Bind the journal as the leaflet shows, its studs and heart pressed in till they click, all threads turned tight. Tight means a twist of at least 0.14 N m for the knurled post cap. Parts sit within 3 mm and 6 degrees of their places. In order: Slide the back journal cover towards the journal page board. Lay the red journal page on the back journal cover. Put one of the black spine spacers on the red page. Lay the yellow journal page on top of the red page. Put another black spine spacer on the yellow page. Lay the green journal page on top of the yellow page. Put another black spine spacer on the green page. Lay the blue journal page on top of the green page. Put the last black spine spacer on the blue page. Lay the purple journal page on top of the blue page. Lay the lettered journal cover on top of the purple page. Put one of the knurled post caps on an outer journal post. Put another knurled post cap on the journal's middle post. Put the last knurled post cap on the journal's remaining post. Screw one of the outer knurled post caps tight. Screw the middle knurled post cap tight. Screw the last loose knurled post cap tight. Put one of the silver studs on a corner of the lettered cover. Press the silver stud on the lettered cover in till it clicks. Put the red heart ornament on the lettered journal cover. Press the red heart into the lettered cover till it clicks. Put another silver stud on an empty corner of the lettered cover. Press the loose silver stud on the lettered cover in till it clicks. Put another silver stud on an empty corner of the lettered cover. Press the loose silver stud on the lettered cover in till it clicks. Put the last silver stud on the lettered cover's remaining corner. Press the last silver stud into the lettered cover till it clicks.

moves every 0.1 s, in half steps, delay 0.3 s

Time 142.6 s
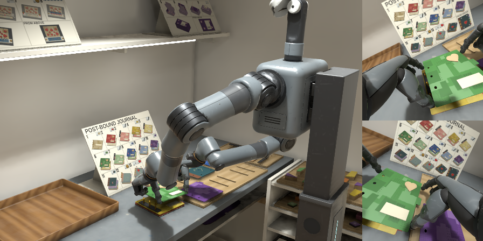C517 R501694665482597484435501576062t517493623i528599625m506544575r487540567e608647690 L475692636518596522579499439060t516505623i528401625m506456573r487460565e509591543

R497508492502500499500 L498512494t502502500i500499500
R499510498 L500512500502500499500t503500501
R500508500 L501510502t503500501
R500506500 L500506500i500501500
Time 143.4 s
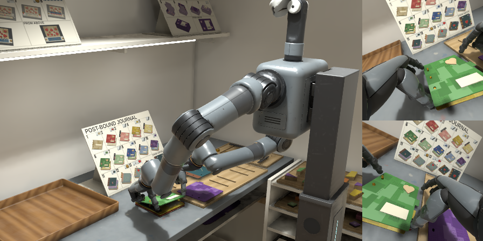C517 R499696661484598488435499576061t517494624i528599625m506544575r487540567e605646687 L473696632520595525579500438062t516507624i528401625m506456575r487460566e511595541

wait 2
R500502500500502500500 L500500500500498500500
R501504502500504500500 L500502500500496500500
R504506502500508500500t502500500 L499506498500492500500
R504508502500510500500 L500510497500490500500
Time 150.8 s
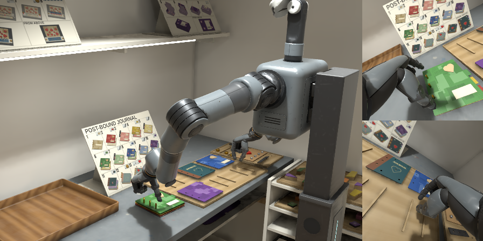C517 R576688742493600498432497573005t517531623i525561625m506544575r487540567e679600726 L474689636517597520579499438064t517508623i529399625m506456575r487460566e507587544

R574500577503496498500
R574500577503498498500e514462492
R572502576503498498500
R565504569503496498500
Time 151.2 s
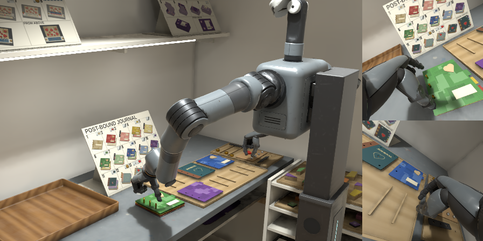C517 R592688759495600500429497570004t517532623i525561625m506544575r487540567e683587726 L474689636517597520579499438064t517508623i529399625m506456575r487460566e507588544

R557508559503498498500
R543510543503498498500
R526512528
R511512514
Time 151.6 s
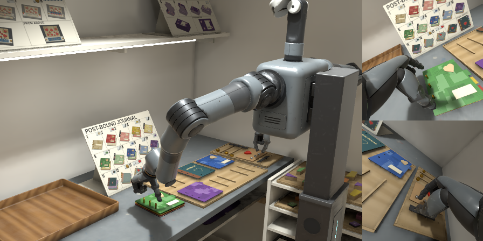C517 R607688775497600502427496569004t517532623i525561625m506544575r487540567e685584724 L474689636517597520579499438064t517508623i529399625m506456575r487460566e507588544

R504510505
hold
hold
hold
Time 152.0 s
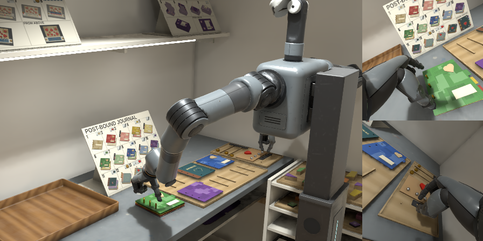C517 R612691780497600502427496568004t517532623i525561625m506544575r487540567e686586723 L475689636517597520579499438064t517508623i529399625m506456575r487460566e507588544

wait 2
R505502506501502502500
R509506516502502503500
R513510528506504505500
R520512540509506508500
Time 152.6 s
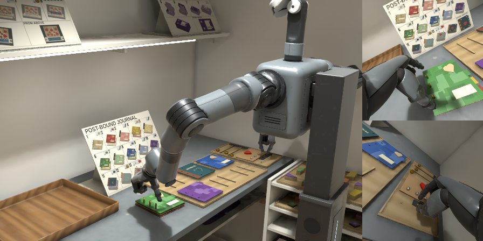C517 R612691780497600503427496568004t517532623i525561625m506544575r487540567e686587723 L474689636517597520579499438064t517508623i529399625m506456575r487460566e507588544

R524514545510506510500
R525516543510506510500
R522518539509506508500
R516522528506504505500
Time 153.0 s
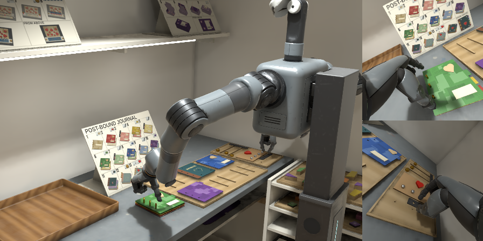C517 R616693787493599508430489570004t517532623i525561625m506544575r487540567e687596717 L474689636517597520579499438064t517508623i529399625m506456575r487460566e507588544

R508522517
R503522508501502502500
R501520502
R500516500
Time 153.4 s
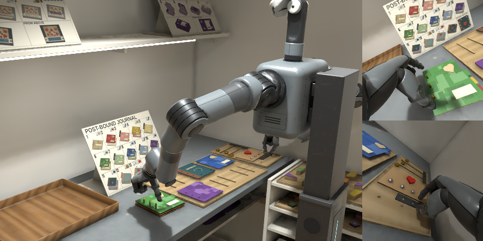C517 R620698794488598513433482572004t517532623i525561625m506544575r487540567e685606713 L475689636517597520579499438064t517508623i529399625m506456575r487460566e507588544

R502510499
hold
R500508500
Rt499497501i500501500
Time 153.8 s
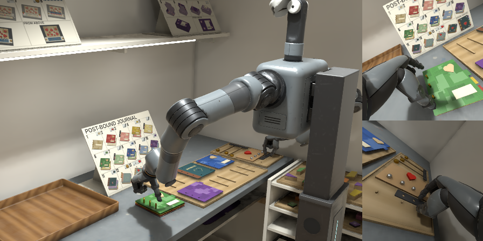C517 R620701794487598513433482572004t517532623i525561625m506544575r487540567e684609712 L474689636517597520579499438064t517508623i529399625m506456575r487460566e507587544

R498508501499500498500t499496501
R495508504498500497500t499494501i500503500
R495508504495500494500t499493501
R496510505494500495500t500493501
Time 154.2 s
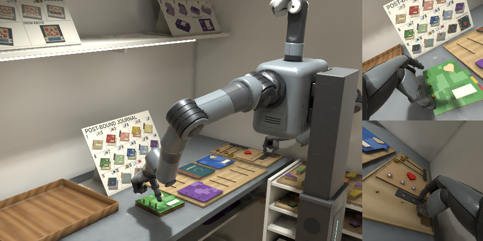C517 R620701794488598513433482572004t517533623i525562625m506544575r487540567e684609713 L475689636517597520579499438064t517508623i529399625m506456575r487460566e507588544

R495510504491500494500t500492500i500503500
R497512502490500490500t500492500i500504500
R497512502490500490500t501492500
R501510502492500493500t501493501i500503501
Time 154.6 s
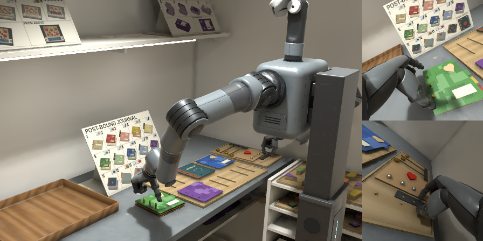C517 R619701795492599509433488573008t516529623i525563625m506544575r487540567e683603719 L475689636517597520579499438064t517508623i529399625m506456575r487460566e507588544

R502508499495500496500i500503501
R503508498t501494502
Ri500501500
hold
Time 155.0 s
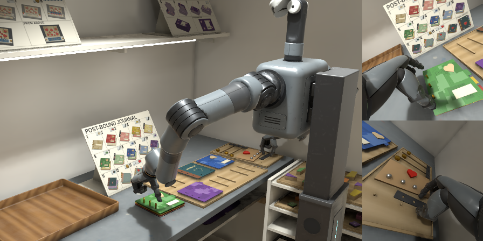C517 R618701796497600503432496573013t517526623i525567625m506544575r487540567e680597726 L474689636517597520579499438064t517508623i529399625m506456575r487460566e507588543

Rt501498501i500497500
R502506496500504500500t500501500i500496499
R503506498t500506499i499492498m500499498r500500498
R502504499500504500500t501510498i499489497m500500497r500500497
R502504499t501512497i499489497r500500497
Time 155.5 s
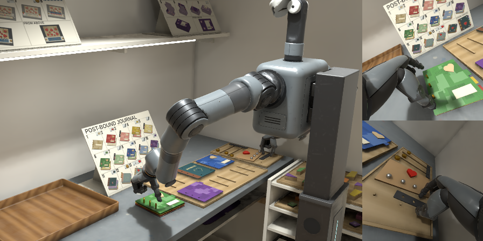C517 R618701796497600503432496573013t517526623i525567625m506544575r487540567e680597727 L474689636517597520579499438064t517508623i529399625m506456575r487460566e507588543

Rt501510497i499492497m500500497r500500497
Rt501507498m500500497r500500497
Rt501505499m500500497r500500497
Rm500500497r500500497
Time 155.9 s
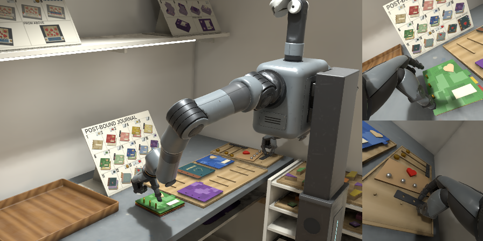C517 R619702796497600503434496575000t517536621i524556623m506544572r487540564e680597726 L475689636517597520579499438064t517508623i529399625m506456575r487460566e507588544

Rm500500497r500500497
Rm500500497
Rm500500497r500501498
Rm500500497r500501498
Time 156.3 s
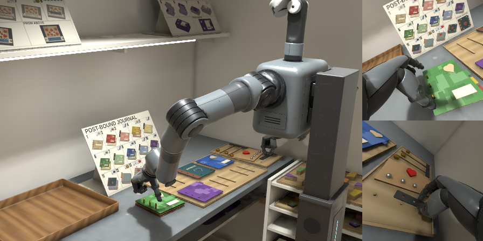C517 R619702796498600503434496575000t517536622i524557622m506544568r487540560e680597726 L474689636517597520579499438064t517508623i529399625m506456575r487460566e507587544

hold
R500500500m500501498r500501499
R500496500
R500490500r500501499
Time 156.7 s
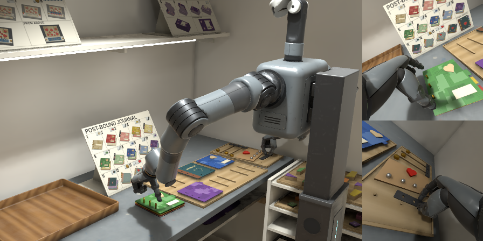C517 R619702796498600503434496575000t517536622i524557622m506544565r487541557e680597726 L474689636517597520579499438064t517508623i529399625m506456575r487460566e507587544

R500486500
R500484500
R500488500
R500492500
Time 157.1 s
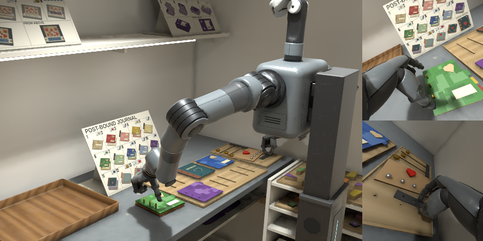C517 R619700796498600503434496575000t517536622i524556622m506545563r486542556e681595726 L475689636517597520579499438064t517508623i529399625m506456575r487460566e507588544

hold
hold
hold
R500492500 L495500494
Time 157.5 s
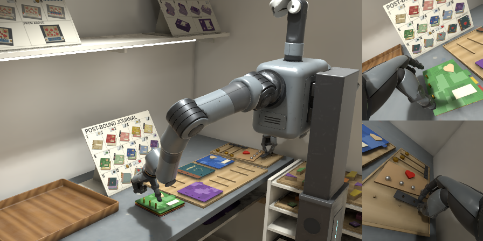C517 R619698796498600503434496575000t517536622i524556622m506545563r486542556e681593726 L474689636517597520579499438064t517508623i529399625m506456575r487460566e507587544

R499484498 L486502485
R494474492500498500500 L474502469
R488468484500496500500 L463504458
R473466471500492500500 L452504443500498500500
R458472454500486500500 L444506437
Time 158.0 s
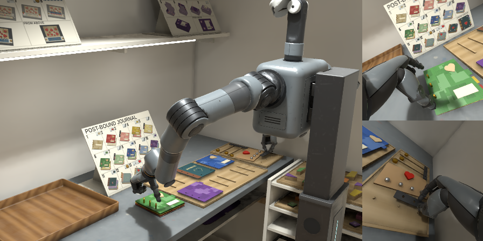C517 R619696795497600503434496575000t517536622i524556622m506545563r486542556e682590727 L473689634517597520579499438064t517508623i529399625m506456575r487460566e508587543

R443484438500482500500 L442506433
R432492426500480500500 L442506433500498500500
R426498423500480500500e484490519 L448506441
R424498420498478501500e480494523 L457504453
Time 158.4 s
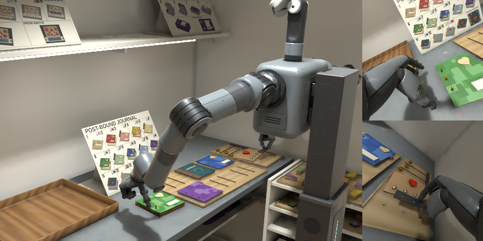C517 R612689788497600503428496570000t517536622i524556622m506545563r486542556e682585727 L462690622517597520579499439064t517508623i529399625m506456575r487460566e510586540

R424498420498478501500 L470502467
R427498420500478500500 L483502480
R427498420500478500500 L493502490
R425498421498478501500
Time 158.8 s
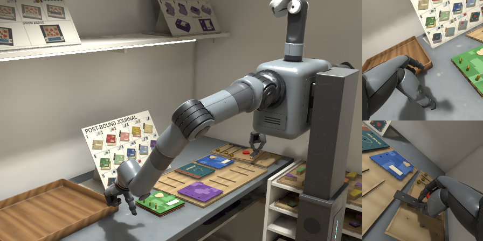C517 R595689771497600503418496557000t517536622i524556622m506545563r486542556e679584731 L451691610517597520580499439064t517508623i529399625m506456575r487460566e511587539

R425498421498478501500
R425498421500478500500
R424498420500478500500
R425498421500478500500
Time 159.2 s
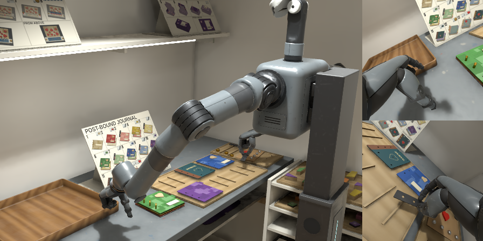C517 R579688754496600502410496543000t517536622i524556622m506545563r486542556e672588737 L450692608516597520580499440064t517508623i529399625m506456575r487460566e511587539

R427498420500478500500
R427496420498478501500
R425498421498478501500e441548515
R425498421500478500500
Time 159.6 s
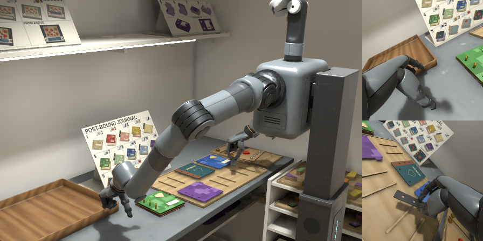C517 R564689738496600502405496530000t517536622i524556622m506545563r486542556e666595740 L450692608516597520580499440064t517508623i529399625m506456575r487460566e511587539

R424498420500478500500
R425498421500480500500
R425498421500480500500
R424496420500478500500
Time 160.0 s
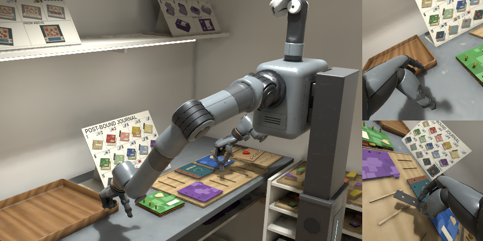C517 R546688719496600501401496511000t517536622i524556622m506545563r486542556e649609742 L450692608516597520580499440064t517508623i529399625m506456575r487460566e511587539

R425496421498478501500e411532495
R425498421498478501500
R424498422500478500500
R425498421500478500500
